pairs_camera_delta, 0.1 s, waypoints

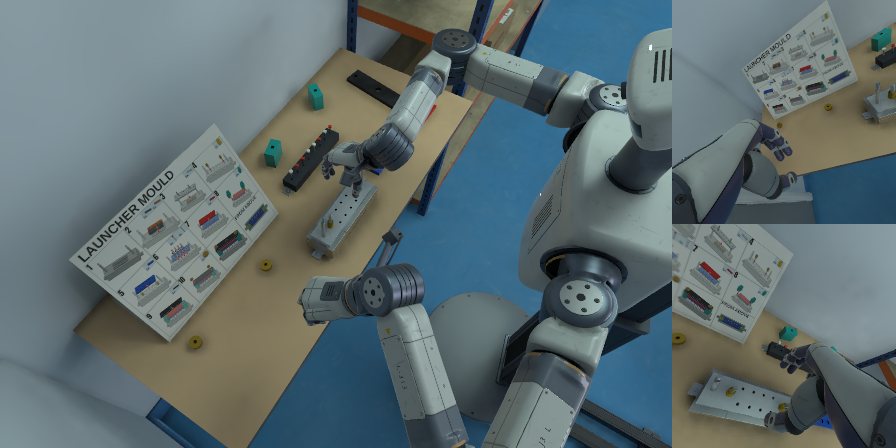R 15 -97 1074, -2 53 84, -72 -60 36, 68, tips 15 5 124, 24 88 125, 6 88 126, -10 40 66, -21 39 59. L -14 156 841, 1 52 86, 96 24 -16, 23, tips 14 -28 125, 24 -65 125, 6 -66 126, -10 -40 66, -22 -39 60. Base. Camera 1045, 0 -51 -86

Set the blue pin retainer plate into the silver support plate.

R: position x=+37 y=-63 z=+43 rotation rx=+0.1 ry=-1.3 rz=-3.4 grip=+1 thumb thumb_x=+0 thumb_y=-1 thumb_z=+0 index index_x=+0 index_y=+1 index_z=+0 middle middle_x=+0 middle_y=+1 middle_z=+0 ring ring_x=+0 ring_y=+0 ring_z=+0 little little_x=+0 little_y=+0 little_z=+0 | L: position x=+0 y=+0 z=+0 rotation rx=+0.1 ry=+0.6 rz=-0.4 grip=+1 thumb thumb_x=+0 thumb_y=+1 thumb_z=-1 index index_x=+0 index_y=+0 index_z=+0 middle middle_x=+0 middle_y=+0 middle_z=-1 ring ring_x=+0 ring_y=+0 ring_z=+0 little little_x=+0 little_y=+0 little_z=-1 | base forward=+0 left=+0 turn_left=+0.0
